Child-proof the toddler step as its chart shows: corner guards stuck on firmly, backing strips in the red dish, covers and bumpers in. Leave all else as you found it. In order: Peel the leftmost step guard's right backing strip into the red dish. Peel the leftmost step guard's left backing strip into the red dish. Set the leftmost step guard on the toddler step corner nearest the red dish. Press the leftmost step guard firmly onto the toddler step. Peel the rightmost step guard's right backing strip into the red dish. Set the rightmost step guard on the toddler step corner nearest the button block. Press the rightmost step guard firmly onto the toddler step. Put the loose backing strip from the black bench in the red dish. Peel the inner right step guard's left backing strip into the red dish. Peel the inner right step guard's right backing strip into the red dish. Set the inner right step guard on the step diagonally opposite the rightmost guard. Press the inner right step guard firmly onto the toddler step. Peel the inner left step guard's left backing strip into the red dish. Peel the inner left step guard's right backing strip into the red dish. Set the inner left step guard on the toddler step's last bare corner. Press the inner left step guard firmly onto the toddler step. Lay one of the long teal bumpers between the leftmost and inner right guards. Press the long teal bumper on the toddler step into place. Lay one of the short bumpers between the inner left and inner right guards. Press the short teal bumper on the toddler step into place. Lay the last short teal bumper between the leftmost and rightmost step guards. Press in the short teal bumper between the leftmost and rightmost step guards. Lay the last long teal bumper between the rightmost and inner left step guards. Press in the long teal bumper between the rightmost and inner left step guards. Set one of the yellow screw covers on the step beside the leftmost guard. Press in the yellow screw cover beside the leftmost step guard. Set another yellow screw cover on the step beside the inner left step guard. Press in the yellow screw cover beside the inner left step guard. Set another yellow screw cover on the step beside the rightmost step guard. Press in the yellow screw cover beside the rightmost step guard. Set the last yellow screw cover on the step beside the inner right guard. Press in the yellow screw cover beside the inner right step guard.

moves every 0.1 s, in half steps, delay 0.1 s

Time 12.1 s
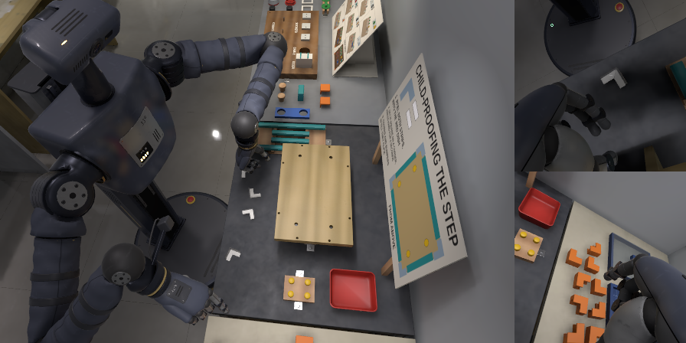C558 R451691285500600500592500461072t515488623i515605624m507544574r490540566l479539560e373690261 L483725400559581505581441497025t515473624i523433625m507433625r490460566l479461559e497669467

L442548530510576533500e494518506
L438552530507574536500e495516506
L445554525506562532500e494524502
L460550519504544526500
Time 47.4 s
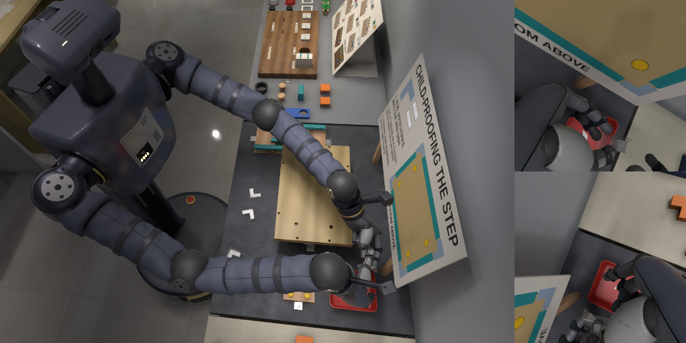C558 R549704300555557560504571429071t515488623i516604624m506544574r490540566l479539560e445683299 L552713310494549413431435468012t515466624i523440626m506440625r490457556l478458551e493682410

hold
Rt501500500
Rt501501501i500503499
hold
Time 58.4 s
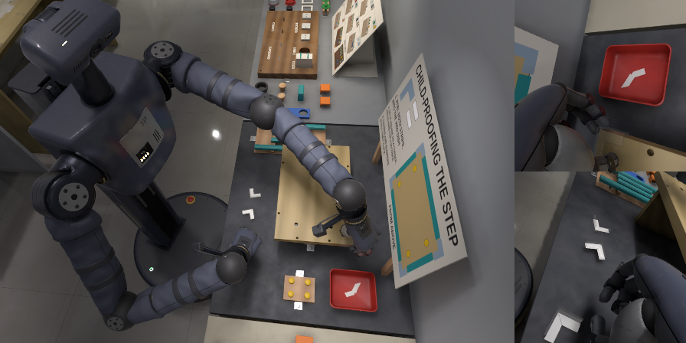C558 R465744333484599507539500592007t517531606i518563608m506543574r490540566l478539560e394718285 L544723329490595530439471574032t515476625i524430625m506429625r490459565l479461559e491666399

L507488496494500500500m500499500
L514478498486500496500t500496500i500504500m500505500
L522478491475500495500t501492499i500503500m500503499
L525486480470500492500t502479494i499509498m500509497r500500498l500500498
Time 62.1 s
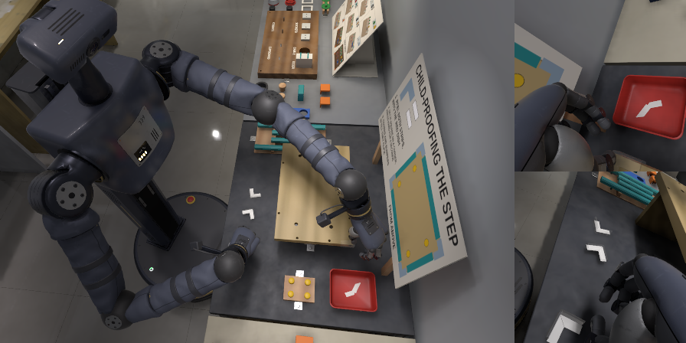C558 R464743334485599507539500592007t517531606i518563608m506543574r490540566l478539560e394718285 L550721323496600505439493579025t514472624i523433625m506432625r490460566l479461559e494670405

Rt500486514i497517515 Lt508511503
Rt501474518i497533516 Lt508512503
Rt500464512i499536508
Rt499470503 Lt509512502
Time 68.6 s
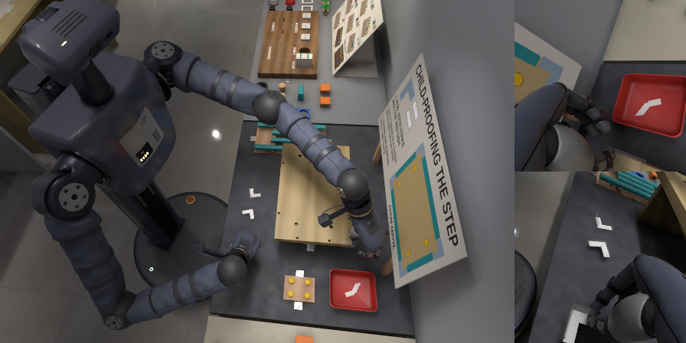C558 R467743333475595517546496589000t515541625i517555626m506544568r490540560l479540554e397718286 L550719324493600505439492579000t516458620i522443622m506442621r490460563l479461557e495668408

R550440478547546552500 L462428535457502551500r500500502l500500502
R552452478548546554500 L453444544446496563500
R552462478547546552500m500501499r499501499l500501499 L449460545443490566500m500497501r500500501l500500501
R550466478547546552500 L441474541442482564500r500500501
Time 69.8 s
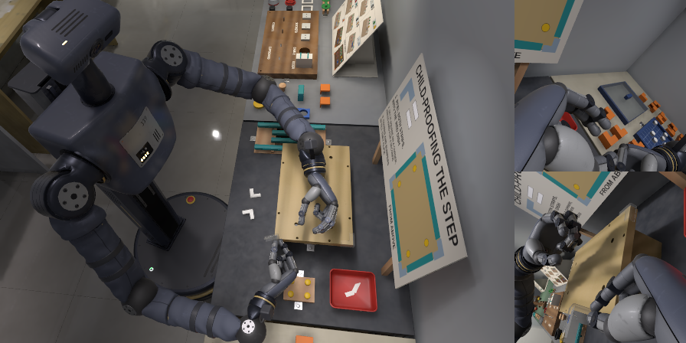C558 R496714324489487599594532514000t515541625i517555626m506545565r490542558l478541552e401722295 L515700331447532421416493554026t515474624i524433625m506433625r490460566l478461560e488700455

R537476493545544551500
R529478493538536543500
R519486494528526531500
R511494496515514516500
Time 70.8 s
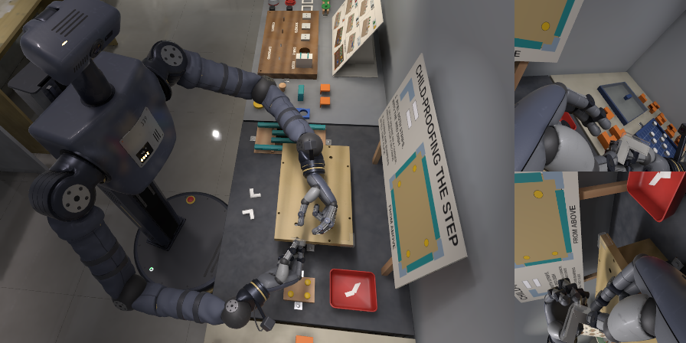C558 R507707320537456582575566502000t515541625i517555626m506545565r490543557l478541552e393727299 L515700331447531421416493554026t515474624i524433625m506433625r490460566l478461560e488700455

L482494476501500483500
L478492469500500479500
Rt503508498 L477496467500500481500
L485500471500500487500
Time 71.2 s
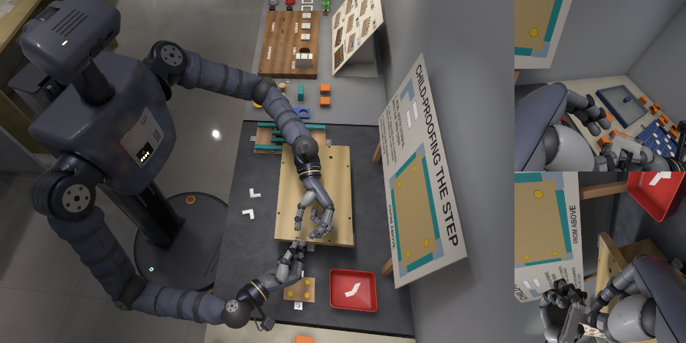C558 R507707320537456582575566502000t515541625i517555626m506545565r490543557l478541552e393727298 L512700327450536421416502554026t515474624i524433625m506433625r490460566l478461560e488700452

L494504479
L496506489
hold
hold
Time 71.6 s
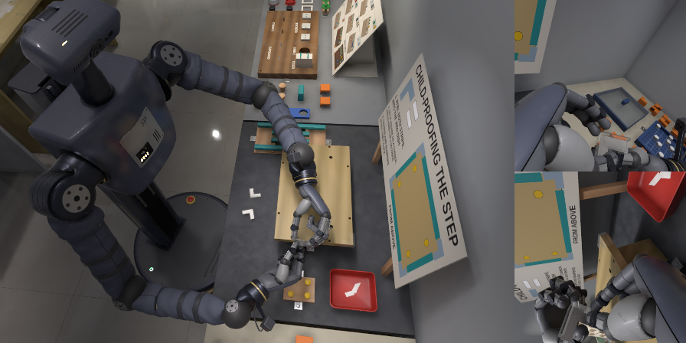C558 R507707320537456582575566502000t516541625i517555626m506545565r490543557l478541552e393727298 L510700322452539421416506554026t515474624i524433625m506433625r490460566l478461560e488701448

Lt500496500i500503500m500504500
L500500500t500490500i500510500m500505500
Lt500493500m500505500
Lt500501500i500505500m500505500
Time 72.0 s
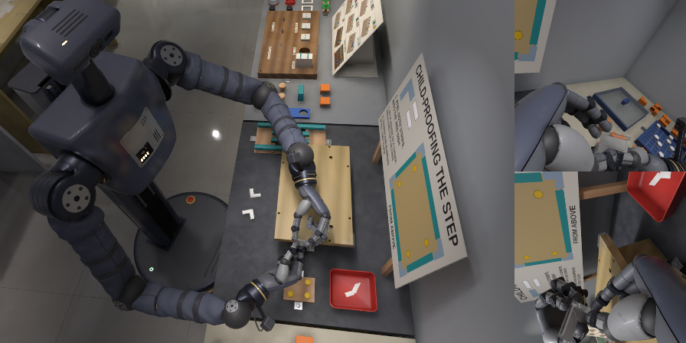C558 R507707320537456582575566502000t516541625i517555626m506545565r490543557l478541552e393727298 L510700322452539421416506554018t515469625i524438626m506436626r490460566l478461560e488701448

Lt500495498i499502499m500502499
Lt501486496i499504498m500505498r500499498l501500498
Lt502480494i498507497m500506497r500500497
Lt501485496i499506498m500506498l501500497
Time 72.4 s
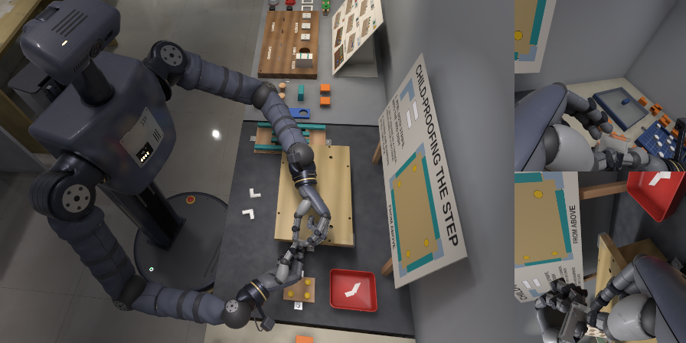C558 R507707320537456582575566502000t516541625i517555626m506545565r490543557l478541552e393727298 L510700322452539421416506554015t515468624i524439626m506438626r490460565l479461559e488701448

Lt501487496i499507498m500506497r500500497
Lr500500497l501500497
hold
Lr500500497l500500498
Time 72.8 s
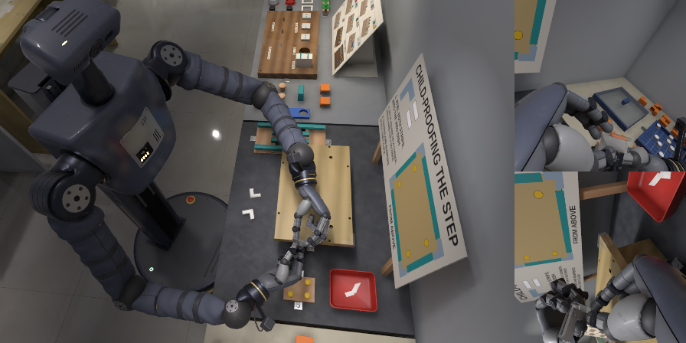C558 R507707320537456582575566502000t516541625i517555626m506545565r490543557l478541552e393727298 L510700323452539421416506554014t515467624i524439626m507438625r491460561l479461555e488701448

Ll500500498
Rt501506498i500493498
Rt500502499i500498499 Lr499499498l500499498
Rt500499500i500501500
Rt500498500i500502500
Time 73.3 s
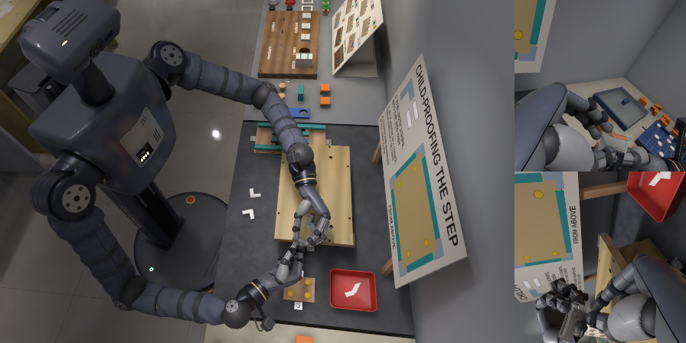C558 R507707320537456582575566502000t516540625i517555626m506545565r490543557l478541552e393727298 L510700323452539421416506554014t515467624i524439626m507438625r490460558l479460553e488701448

Rt500497500i500503500 Lr500499499l500499499
Rt500495500i500504500
Rt500491500i499507500m500499503r500500503l500499502
Rt499490500i499504500m500499505r500500504l501497503 Li498508497r500499499l500499499
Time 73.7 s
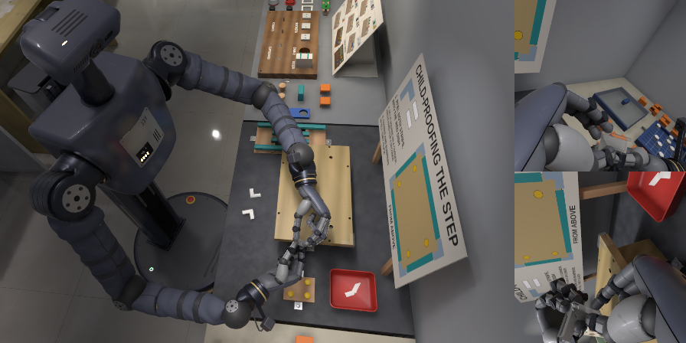C558 R507707320537456582575566502000t516538625i517559626m506545565r490543557l478541552e393727298 L510700323452539421416506554014t515467624i524439626m507438625r490459557l478459552e488701448

Rt499490500m500501504r500500504l501498504
Rm500501504r500500503l501498503 Lt501487496r500499499
Rt499492500m500501503r500498504l500500502 Lt500484495i498509497m499506498
Rt498493501r500498504l500500502 Lt500482494m499507497r499499500
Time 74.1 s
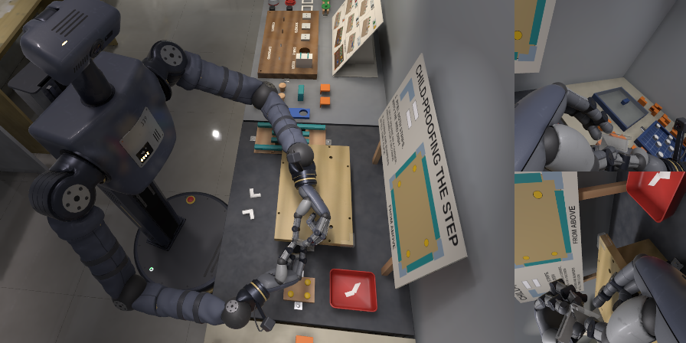C558 R507707320537456582575566502006t516533623i516562626m506545570r490542562l479539556e393727298 L510700322452539421416506554014t517468624i524439625m506439625r490458556l478458551e488701448

R498500501t498493501m500500502 Lt500481493i498510496
R493504492l501500502
R489510478t498493502r500500501
R486516467t499498501m500499501l500500501
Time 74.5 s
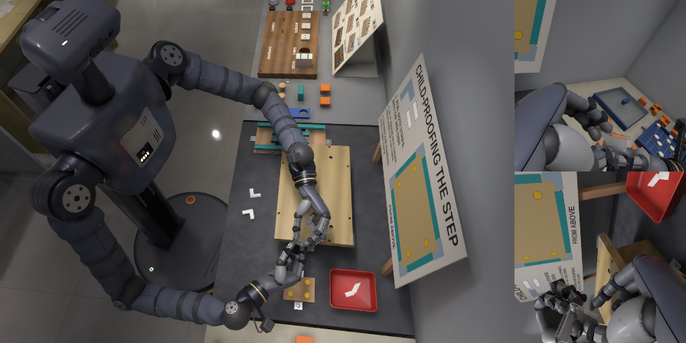C558 R506708319536456582575566502011t515528624i516562626m506545573r490540566l479539559e393727298 L510700323452539421416506554013t515467624i524439625m506439625r489457556l478458551e488701448

R484520463t500504500 Lt501489497i498508498m501504499
R483520464t501506500m500499501
R484518467 Lm500505498
R492510480
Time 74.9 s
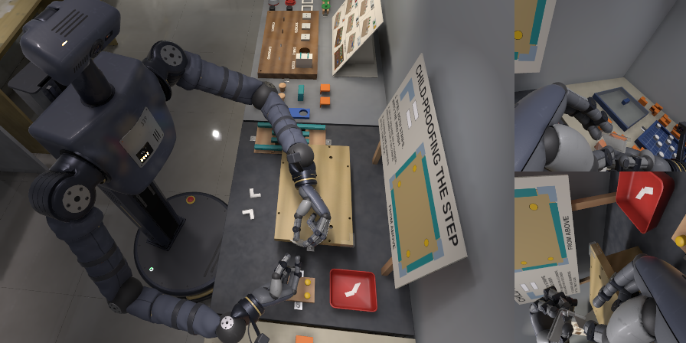C558 R503712311537456582575566502007t515530625i516562626m506544574r490540566l478539559e390727297 L510700322452539421416506554014t514467624i524439626m506439625r489457556l478458551e488701448

R498504492
hold
hold
hold
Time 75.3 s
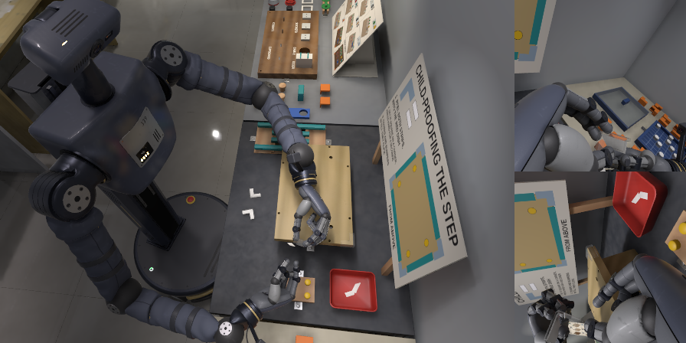C558 R502713310537456582575566502006t515532625i516562626m506543574r490540566l478539559e390726296 L510700322452539421416506554014t514467624i524439626m506439625r489457556l478458551e488701448

hold
R498498501
R495496504
R495496504
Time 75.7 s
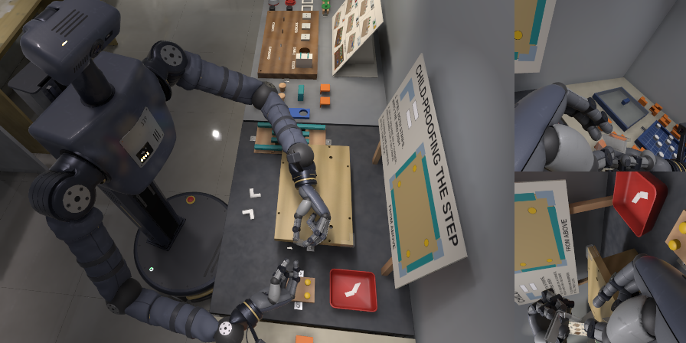C558 R502713310537456582575566502006t515532625i516562626m506543574r490540566l478539559e389726296 L510700322452539421416506554014t514467624i524439626m506439625r489457556l478458551e488701448

hold
hold
R500500500
hold
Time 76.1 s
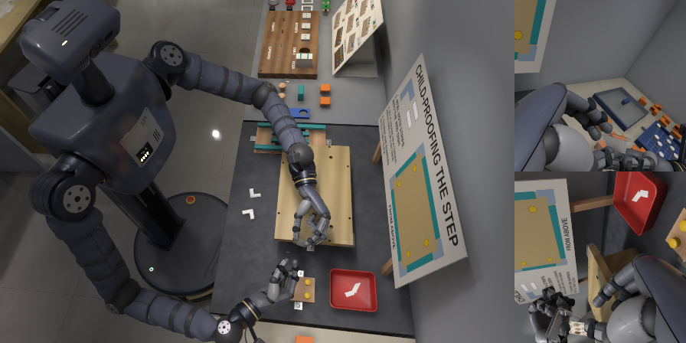C558 R502712310537456582575566502006t515532625i516562626m506543574r490540566l478539559e389727296 L510700322452539421416506554014t514467624i524439626m506439625r489457556l478458551e488701448

hold
Rt500495501i499506501
Rt499482502i498521502
Rt500467501i499535500
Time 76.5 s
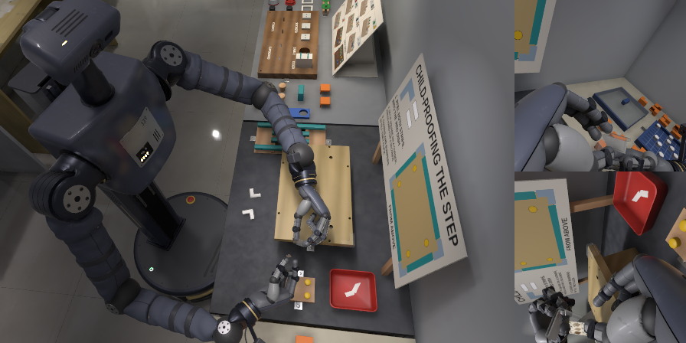C558 R502712310537456582575566502010t515530625i515565626m506544574r490540566l478539559e389727296 L510700322452539421416506554014t514467624i524439626m506439625r489457556l478458551e488701448

Rt500463498i500536497
Rt501472496
Ri501510497
hold
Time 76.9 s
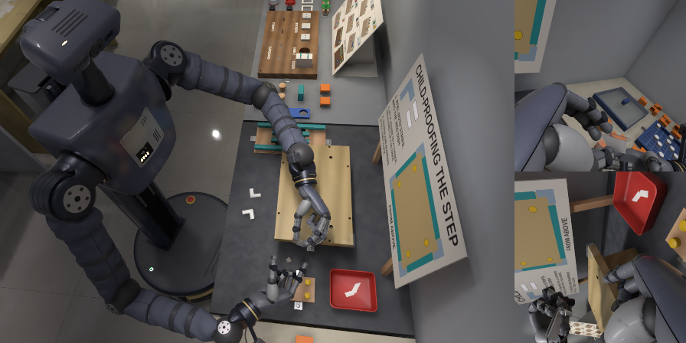C558 R502712310537456582575566502069t515490624i515603625m506543574r490540566l478539559e389727296 L510700322452539421416506554014t514467624i524439626m506439625r489457556l478458551e488701448

Ri500503499
hold
hold
hold
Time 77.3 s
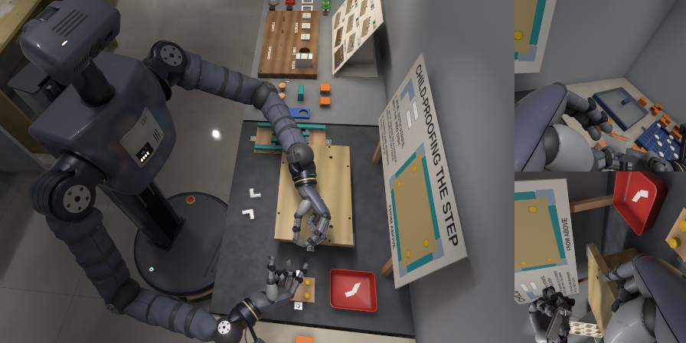C558 R502712310537456582575566502071t515488623i515605624m506543574r490540566l478539559e389727296 L510700322452539421416506554014t514467624i524439626m506439625r489457556l478458551e488701448

hold
hold
hold
hold
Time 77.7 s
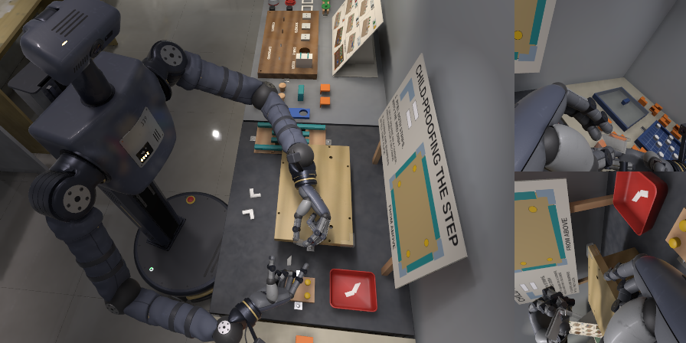C558 R502712310537456582575566502072t515488623i515606624m506543574r490540566l478539559e389727296 L510700322452539421416506554014t514467624i524439626m506439625r489457556l478458551e488701448

hold
hold
Lt503488497i498509497m500504499
hold
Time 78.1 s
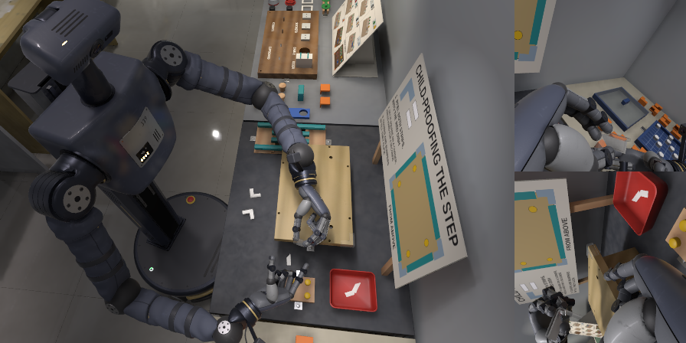C558 R502712310537456582575566502072t515488623i515606624m506543574r490540566l478539559e389727296 L510700322452539421416506554014t514467624i524439626m506439625r489457556l478458551e488701448

hold
hold
hold
hold
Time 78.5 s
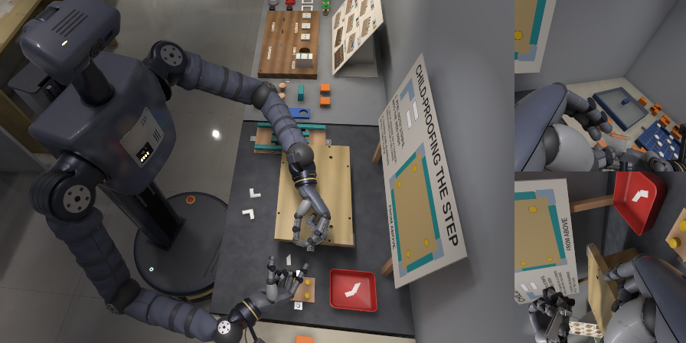C558 R502712310537456582575566502072t515488623i515606624m506543574r490540566l478539559e389727296 L510700322452539421416506554014t515467624i523439626m506439625r489457556l478458551e488701448

hold
hold
hold
Lt501488496
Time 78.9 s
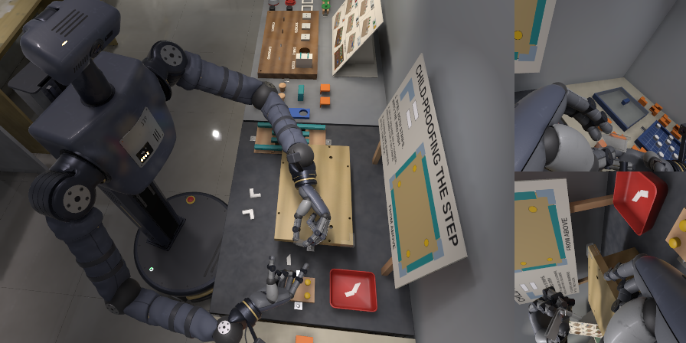C558 R502712310537456582575566502072t515488623i515606624m506543574r490540566l478539559e389727296 L510700322452539421416506554014t515467624i523439626m506439625r489457556l478458551e488701448

hold
hold
hold
hold
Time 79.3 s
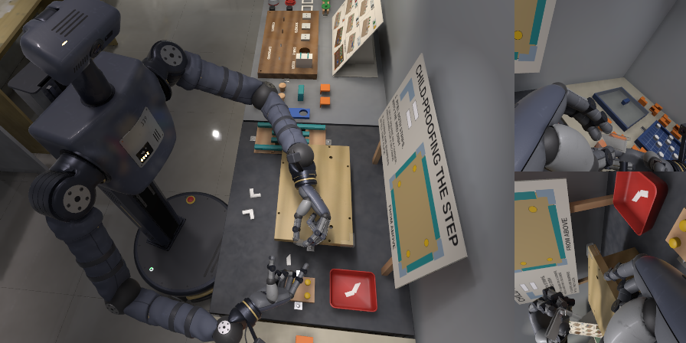C558 R502712310537456582575566502072t515488623i515606624m506543574r490540566l478539559e389727296 L510700322452539421416506554014t515467624i523439626m506439625r489457556l478458551e488701448

R519506492501496502500t500509501i500496501 L517506495505492509500
R541510483502490506500t500516501i500489502 L540514488512480517500
R569516473499490511500t500516498i500489501 L566522478519468528500
R588522467493492517500t500513493i500486496 L585530472526458536500
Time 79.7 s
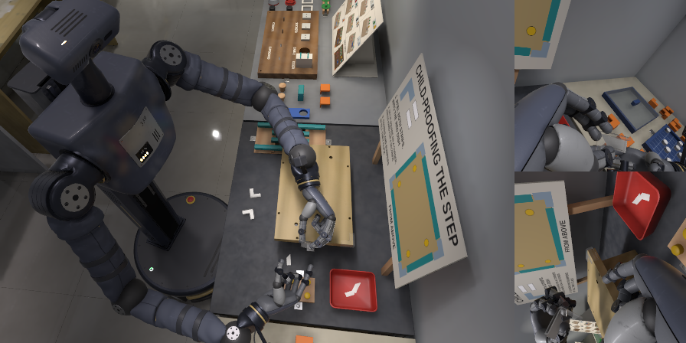C558 R507714308534457583573568505057t515499624i515598625m506543574r490540566l478539559e394725295 L516702321456540419411496546014t515467624i523439626m506439625r489457556l478458551e488701446

R598522464482502524500t501513484i500489491 L597532468529452541500e514476423
R600520465473516527500t501510485i501486483 L601534467530448543500t501486496i499510497m501505498e516462409
R600520471463530524500t501511489i501489486 L598532466529448541500t501484495i498511496m501506497e513450398
R595518481460536519500t500511496i501490492 L591530468529452539500t502482494i498512495
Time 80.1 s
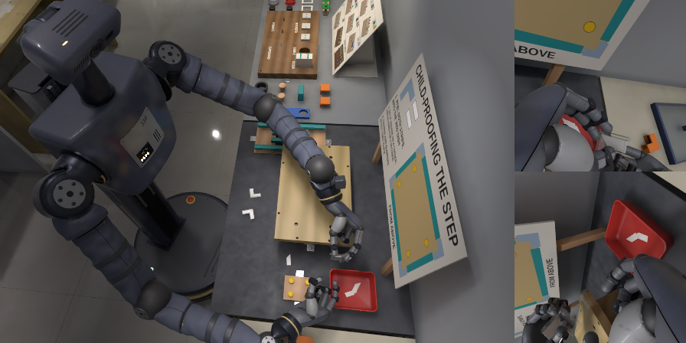C558 R528719301544475586561579492032t517515609i516580613m506543574r490540566l478539559e414713291 L537710314472546415408462509013t515467624i524439626m506439625r489457556l478458551e491696430

R574510496466532512500t501511499i501490498 L571522474525462532500
R552506507477524507500t501510500i502488500 L551516482517472522500i498511496
R528502508488514502500i502488500 L527506492509484510500
Ri501490500 L508500498503494503500t503486496i498510497m499505498
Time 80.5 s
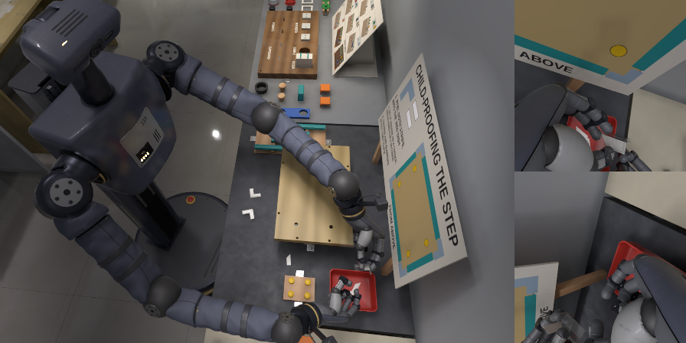C558 R543722300561497579550578464012t517528607i517567608m506543574r490540566l478539559e422707291 L551715309483554417419444480013t514467624i524440625m507439625r489457556l478458551e491685410

Rt500504500 Lt503488496i498509497
Rt500505500 Lt503489497m500504498
Rt499497499i500497499
Rt500499498i501495498m500500497r500500497l501501498 L500500500
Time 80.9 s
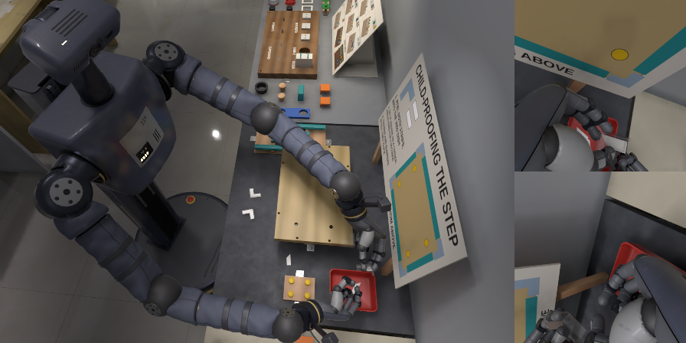C558 R544722300562497578550578463003t518533607i518559608m506543574r490540566l478539559e423707292 L551714309483554418420444479014t515467624i524439625m506439625r489457556l478458551e491683408

Rt500502500i500499500m500500501r500499500l501500500
Rt501503500m500500501r500500501
Rt500504501
Rt500500499i500500499r500501500
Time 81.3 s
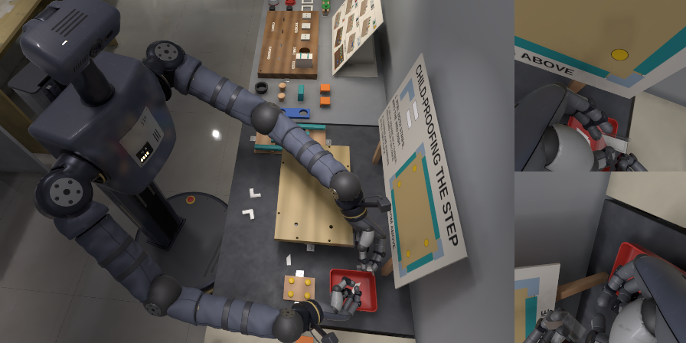C558 R544722300562497578550578463001t518534606i518558608m507543574r490540566l479539559e422707292 L552715309484554418420444479014t515468624i524439625m506439625r489457556l478458551e491683408

Rt500502498i501497498m500500497r500500497l500501498
Rt500501500i500501500m499500500r500500499l500501500
R499492511498498501500m500500501r500500501l500500501
R499480523494498500500
R500470534489496499500r500500501e494496487
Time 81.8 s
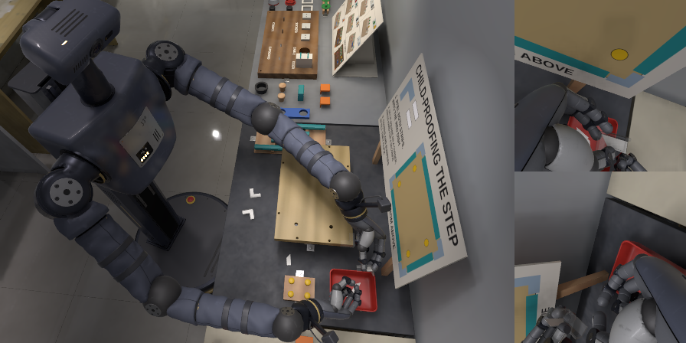C558 R544721301562498579550578462000t518535606i519558608m506543574r490540566l479539559e422707292 L552715309483554418420444479014t515468624i524439625m506439625r489457556l478458551e491683408

R499466538487496498500e496494489
R506478532e503494497
R512496519496498499500e513494509
R513506509e514496510
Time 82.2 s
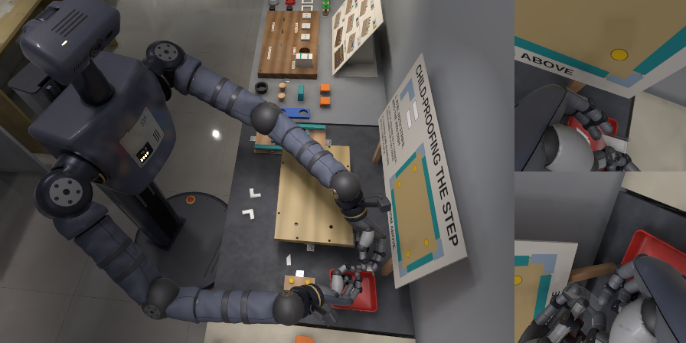C558 R544716308560503580552574458000t518535606i518558608m507543575r490540566l479539560e422706290 L551714309484554418420444479014t515468624i524439625m506439625r489457556l478458551e491683408

R508506500500500500500
R501504498
R500504494
R500504492t500501500
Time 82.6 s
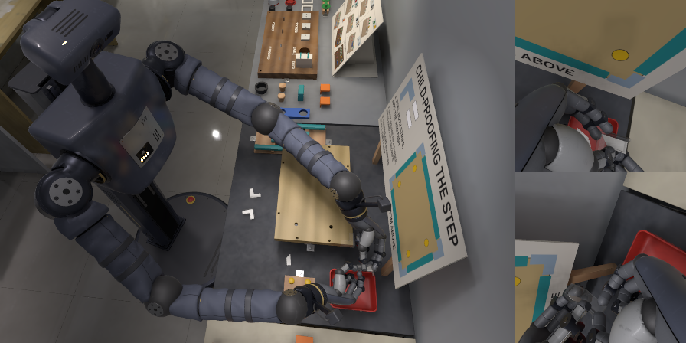C558 R546717308560503580552574458001t517535607i518558608m507543575r490540566l479539560e424706291 L552715309484554418420444479014t515467624i524439625m506439625r489457556l478458551e491683408

R502504493
R502502493
R501502491
R493498492
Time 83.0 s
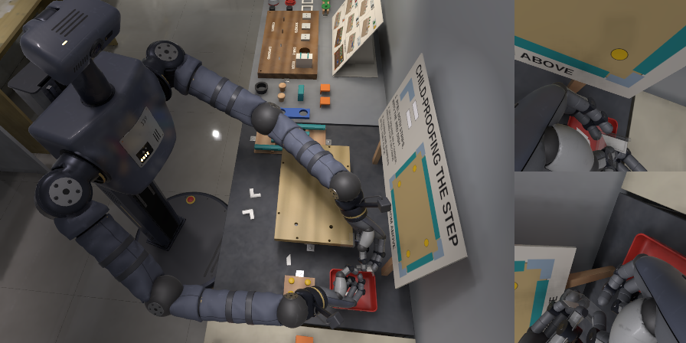C558 R546718306560504580552574458000t518536607i518558608m507543575r490540566l479539560e424706291 L552715309483554418420444479014t515467624i524439625m506439625r489457556l478458551e491683408

R485492492
R484494488
R486502481
R494514475
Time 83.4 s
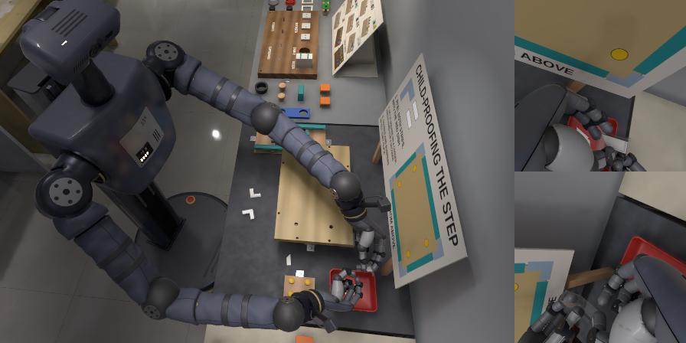C558 R543717304560503580552574458000t518536607i518558608m507543575r490540566l479539560e422706290 L551714309483554418420444479014t515467624i524439625m506439625r489457556l478458551e491683408

R504526472
R506522479
hold
hold
